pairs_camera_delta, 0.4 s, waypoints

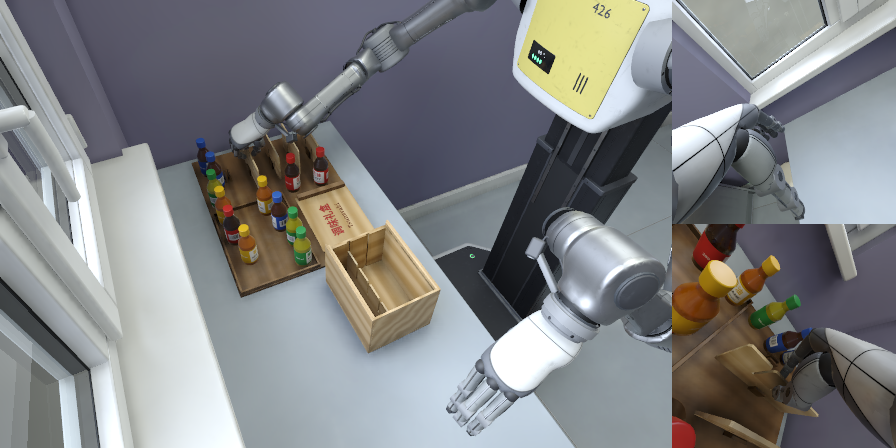R -248 -198 1310, -10 30 95, -93 30 -20, 4, tips 16 36 134, 17 66 135, 7 47 80, -11 43 71. L 214 223 641, 0 65 76, 81 -44 38, 104, tips 9 10 133, 25 -112 135, 7 -113 135, -11 -113 131. Base. Camera 964, 0 -65 -76

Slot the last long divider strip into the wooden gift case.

R: position x=+0 y=+0 z=+2 rotation rx=+0.0 ry=-0.1 rz=+0.0 grip=-1 thumb thumb_x=+0 thumb_y=+2 thumb_z=+0 index index_x=+0 index_y=-1 index_z=+0 middle middle_x=+0 middle_y=+0 middle_z=-2 ring ring_x=+0 ring_y=+1 ring_z=-1 | L: position x=+0 y=+1 z=+0 rotation rx=+0.0 ry=-0.1 rz=+0.1 | base forward=+0 left=+0 turn_left=+0.0
